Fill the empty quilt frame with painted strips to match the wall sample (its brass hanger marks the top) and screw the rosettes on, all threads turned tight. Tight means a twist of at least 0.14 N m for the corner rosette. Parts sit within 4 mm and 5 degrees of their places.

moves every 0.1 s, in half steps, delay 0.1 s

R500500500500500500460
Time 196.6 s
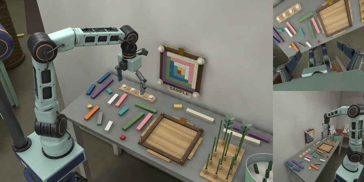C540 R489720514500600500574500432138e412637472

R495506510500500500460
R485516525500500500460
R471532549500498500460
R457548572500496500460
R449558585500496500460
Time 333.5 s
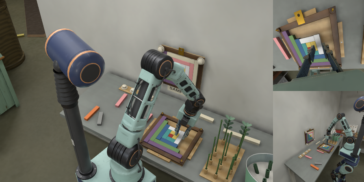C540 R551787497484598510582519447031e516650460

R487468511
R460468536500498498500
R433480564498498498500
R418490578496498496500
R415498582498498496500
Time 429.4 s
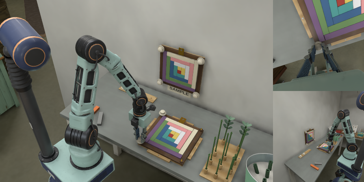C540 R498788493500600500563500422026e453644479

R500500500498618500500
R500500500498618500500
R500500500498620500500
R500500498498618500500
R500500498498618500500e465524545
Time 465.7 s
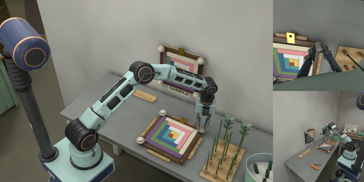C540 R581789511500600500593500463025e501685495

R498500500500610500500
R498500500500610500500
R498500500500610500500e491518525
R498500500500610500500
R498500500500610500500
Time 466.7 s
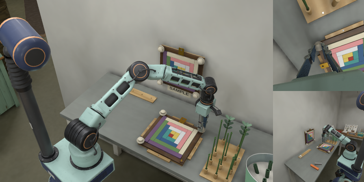C540 R581789511500600500422500438025e497693505

R500500500500612500500
R500500500500610500500e492520515
R500500500500610500500
R500500500500610500500
R502500500500612500500
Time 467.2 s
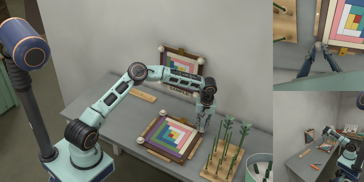C540 R581789511500600500407499537025e496698508

R502500500500604500500e495518512
R502500500500564500500
R502500500500522500500
hold
hold
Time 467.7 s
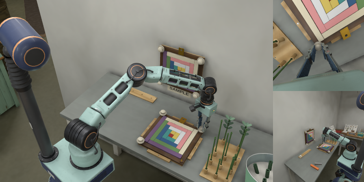C540 R581789511499600500436499577025e495700510

R502498500500452500513
R502496500500406500500
R500496500500390500500e501482490
R500498500500388500500
R500498500500390500500
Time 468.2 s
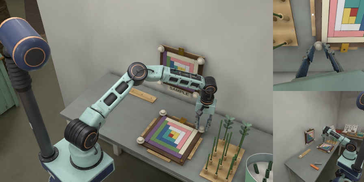C540 R581788511500600500401500511039e496697508

R500496500500390500500e503482488
R498498500500388500500
R500500500500390500500
R500500498500390500500e505484486
R500500500500390500500
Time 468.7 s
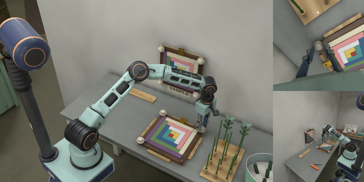C540 R581788511500600500440500420039e497691504

R500500502500388500500
R500500500500388502500e508486483
R500500500500390500500
R500500500500390500500
R498498500500390500500
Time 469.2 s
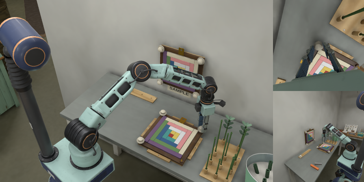C540 R581788511500600500540500408039e499687499

R500500500500390500500e508488483
R500500500500390500500
R500500500500390500500
R500500500500390500500
R500502500500390500500e508494483
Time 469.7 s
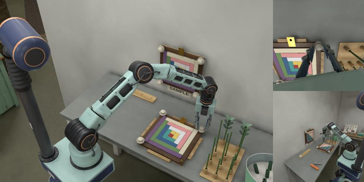C540 R581788511500600501599500489039e502683493

R500504500500390500500
R498504502500406500480
R500502500500482500500
R500500500500562500500
R500500500500602500500
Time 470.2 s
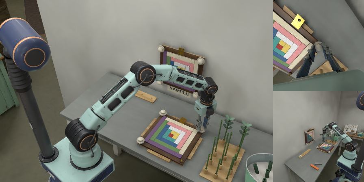C540 R581789511500600501597500526027e503683491

R498500500500608500500
R498500500500608500500e489514529
R498500500500608500492
R498500500500608500500
R498500500500608502500
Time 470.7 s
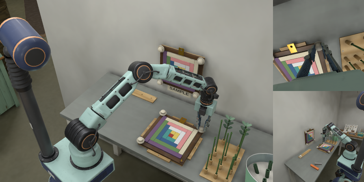C540 R581789511500600501572500431026e500686497

R498500500500606502500
R498500500500606500500
R498500500500606500500e492520523
R498500500500606502500
R498500500500606500500
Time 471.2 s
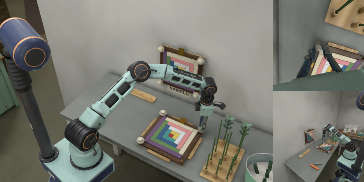C540 R581789511500600500480500402026e498690502

R498500502500608500500
R500500502500608500500
R500500502500608500500e494520518
R500500502500608500500
R500500502500606500500
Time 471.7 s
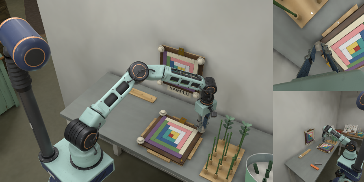C540 R581789511500600500406500466026e496695506

R500500500500602500500e495518512
R500500500500596500500
R500500500500594500500
R500500498500586500500
R500500498500556500500
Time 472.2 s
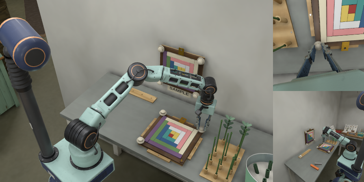C540 R581789511499600500414499551027e496699509

hold
hold
hold
R500500500500504500518
hold
hold
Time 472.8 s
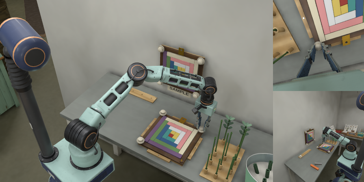C540 R581789511500600500419499559029e496699509

hold
hold
hold
R500492500
R500478500e496494502
R498464502e492490503
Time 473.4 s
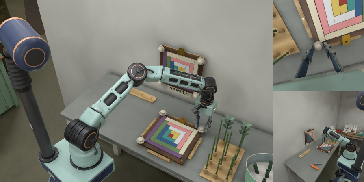C540 R581788511500600500420499559044e495698509

R493458505
R474462523500494500500
R441472552500486500500
R418484574500478500500
R409494581498472500500
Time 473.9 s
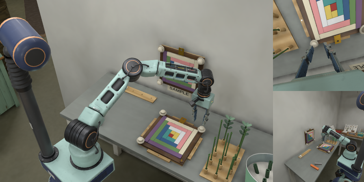C540 R572778519500600501415500553044e484690514

R412500580498468500500e420482534
R409502581500466502500e423488530
R409500583500464502500
R409500581498462502500
R409500583500460500500
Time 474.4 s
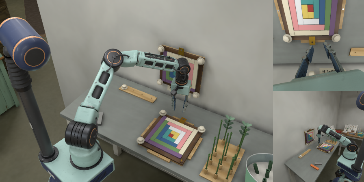C540 R547778541500600500403500524044e463685522

R409500583500460500500e435492512
R409500581500458502500e441498510
R411502582500458502500e447500509
R409500581500458500500e449500507
R409500583500458500500e453504505
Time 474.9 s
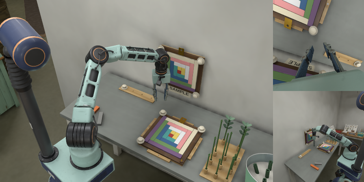C540 R522778564500600500401500485044e446684525

R411500582500460500500e461508506
R411502582500460502500e465510507
R409500581500462502500e469514507
R411500582502464500500e473520509
R411500584502466500500e477524510
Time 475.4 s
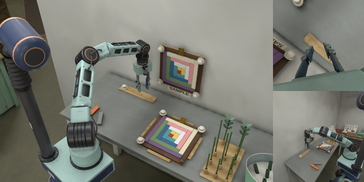C540 R498778587501600499414500449044e436688527

R409502581500468500500e485530513
R416508578502472500500e488536515
R420522572502476502500
R442528553502482502500
R473532527502490500500
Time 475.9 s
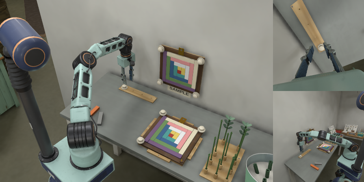C540 R474781607501600499431500428044e434699531

R493524509
R500512502
hold
hold
hold
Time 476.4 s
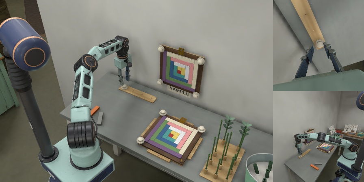C540 R473786609501600500433500426044e434701532

hold
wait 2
R496514496500500500496
R493528493
R492534495500500502500
R496530498
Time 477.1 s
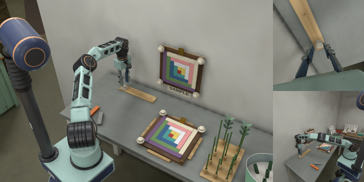C540 R471789609500600500432500426040e433702532

R502522498
R500514498500500500478
hold
R500502500
hold
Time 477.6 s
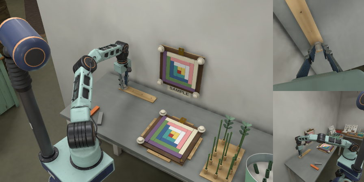C540 R471794608500600500432500426026e433703532

hold
hold
R500498500
R500488500
R500474498500498500500
R505450490500494500500
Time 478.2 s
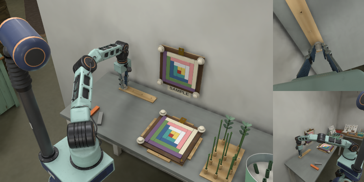C540 R471792608500600500433500426026e433701532

R513432475500486500500
R528440442500466500500e480434474
R543466410498448500500
R551488393498436500500
R553496389498430500500
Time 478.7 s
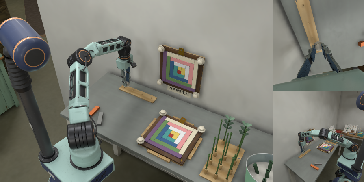C540 R479779594500600501458501409026e429682523

R553502389496424500500
R553502391496418500500e526438460
R553500391498414500500e532440457
R553500391498412500500
R553500391498408500500
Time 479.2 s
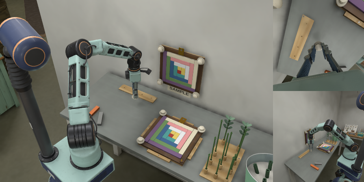C540 R493779563500600501532501405026e438664511

R553500391498406500500
R553500393498404500500
R553500393498404500500
R555500391500402500500e552468443
R555500391500402500500
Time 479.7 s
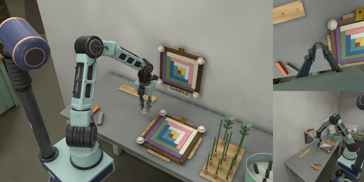C540 R508779533500600500594500466026e453652494

R553500391498404500500
R553498393498406500500
R553498393500410500500
R553500391500412500500
R553500393500416500500
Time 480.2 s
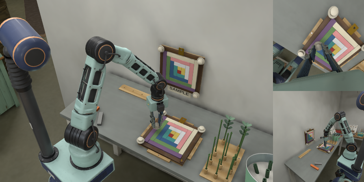C540 R523779503499600501586500551026e466647477

R555500393498420498500
R555500391498424498500e536500457
R553502393500428500500e538504460
R550506400500438500500e540506460
R545510412498452500500e539508454
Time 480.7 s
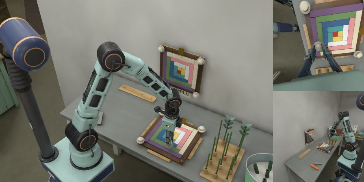C540 R537779474499600501532499595026e477647465

R530514441498470498500e532508457
R515518469500486498500e523506470
R505512490e514504483
R500506498498498500500e505502490
Re501500492
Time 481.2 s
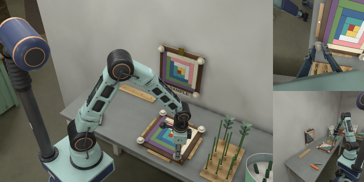C540 R543783462499600500512500599026e483649457

R500500500500500500500
hold
hold
hold
R508500497
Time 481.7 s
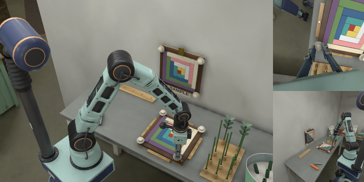C540 R543783462499600500512500599026e483649456

R517502494e513506487
R523506492e520510480
R525510492502500498500e522510480
R517510496e516508483
R508510499e511506489
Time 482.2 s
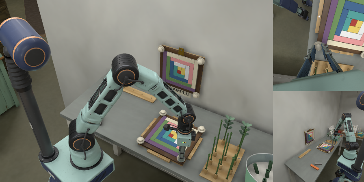C540 R548785461500600501512499599026e488651452

R502506500e505504494
hold
hold
hold
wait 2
R498504500
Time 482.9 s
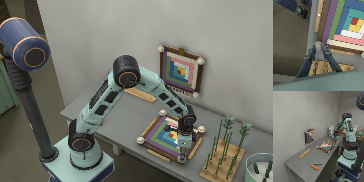C540 R548786461500600501512499599026e488651451

R498508498e505502492
R498510498e509504489
R500510500e509504491
Re507504495
hold
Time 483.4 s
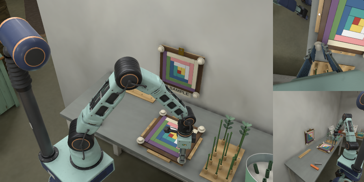C540 R548788460500600501512499599026e490652449

hold
R498504502500550502500
R498504502500598502500
R498504502500616502500
R498504500500618500500
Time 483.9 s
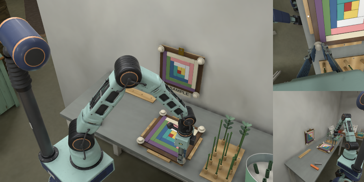C540 R548788460500600501565500576026e489652454

R498504500500616500500
R498504500502620502500
R498504502502620502500e498508542
R498504502500620502500
R498504502498618502500
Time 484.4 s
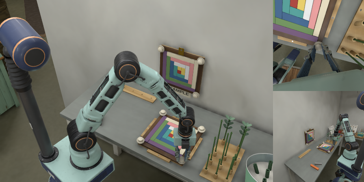C540 R548788460500600501597500476026e488653464

R498504500500618502500
R498504500500620502500
R498504502500618502500
R498504502500618502500
R498504502502618502500e499520546
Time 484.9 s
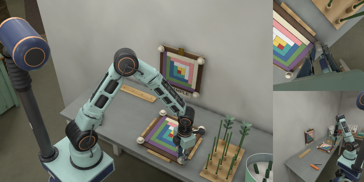C540 R548788460501600500523500403026e487655474

R498504502502620502500
R498504502500620502500
R498504502500618502500
R498504500500618502500
R498504500500618502500
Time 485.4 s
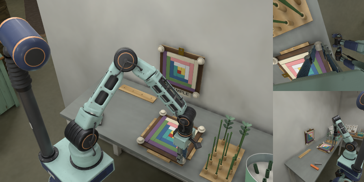C540 R549788460500600501423501436026e486661485

R498506502500618502500e499534548
R498506502500618502500
R498506502500620502500
R498506500500618502500
R498506500500618502500e500542544
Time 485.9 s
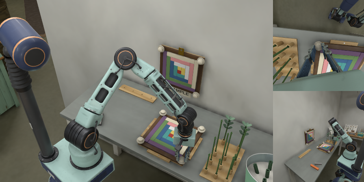C540 R549788460501600501409500541026e485669496

R498506500500618504500
R498506502500612504500
R498504502500570502500
R498504502500526502500
hold
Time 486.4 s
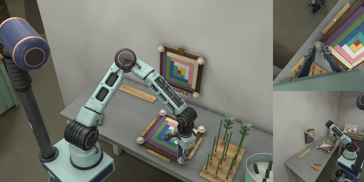C540 R549788460500600501461499592026e485676503

hold
R500502500500450500512
R500498500500400500500e501474474
R500498500500382500500
R502496500500382500500
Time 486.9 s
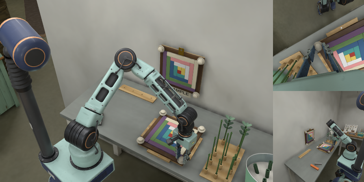C540 R548788460500600500416500555038e485671499

R502496502502380500500
R500496500502382498500e502466462
R500496500500382498500
R500500500500382500500
R500500500500382500500
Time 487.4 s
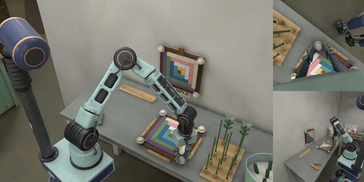C540 R549787460500600501415500448038e486662488

R500500500500384498500
R500498502502380498500
R500500500500380500500
R500500498500382500500e504486464
R500500500500382500500
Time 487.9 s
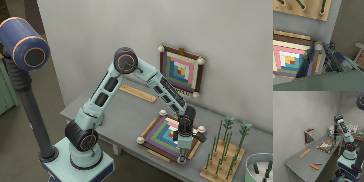C540 R548787460500600501510501400038e487656476

R500498500500382500500
R500498500500382500500
R500500500500382500500
R500500500500382500500
R500500500502380500500e503492466
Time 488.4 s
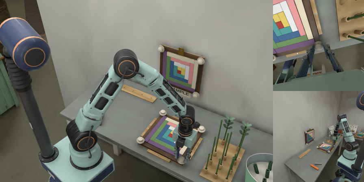C540 R548787460500600500594500465038e488653465

R500500500502382500500
R500502500500384498500
R500502500500380498500
R498504500500382500500
R500504500500400500480
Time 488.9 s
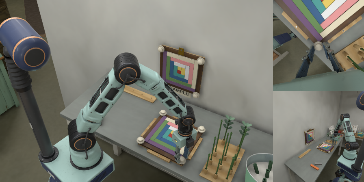C540 R548787460500600500571500570038e489652455

R500502500500482500500
R500500500500572500500
R500500502500612500500e494502538
R500500502500618500500
R500500502500618500500
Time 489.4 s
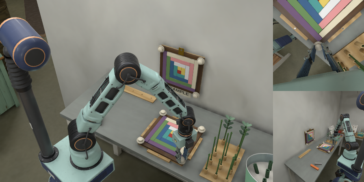C540 R548788460500600500597500526026e489652460

R500500502500618500500
R500500502500620500500
R500500502502620500500e496510542
R500502502502618500500
R500502502500616502500
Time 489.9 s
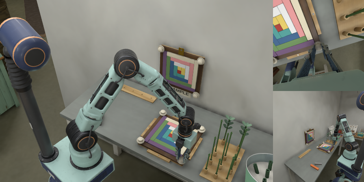C540 R548788460501600501565500424026e487654470

R500502502500618502500
R500502502500618502500
R500502502500618502500
R500502502500618500500e495522546
R500502500500618500500
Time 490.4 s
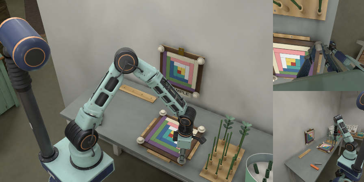C540 R548788460500600501460500408026e486659481

R500502500500618502500
R500502500500618502500
R500502502500618500500
R500502502498618502500e497534550
R500502500498618502500
